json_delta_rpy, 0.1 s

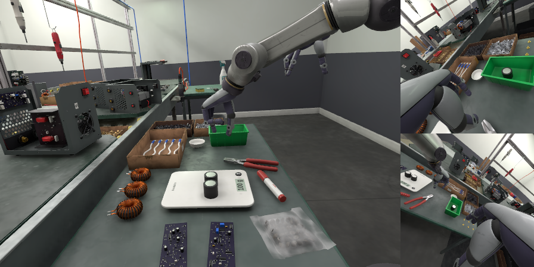R 533 0 265, 0 0 -100, 95 31 0, 106, tips 16 -12 136, 28 115 137, 6 116 138, -18 116 134. L 730 320 108, -2 -4 -100, -100 7 2, 21, tips 17 -21 137, 25 -81 138, 6 -36 99, -11 -30 88. Camera 394 938 339, 53 -79 -32, -84 -54 -6

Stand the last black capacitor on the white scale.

{"left": {"position": {"x": 7.7, "y": -21.7, "z": 0.4}, "rotation": {"roll": 0.5, "pitch": -0.1, "yaw": -0.9}}}
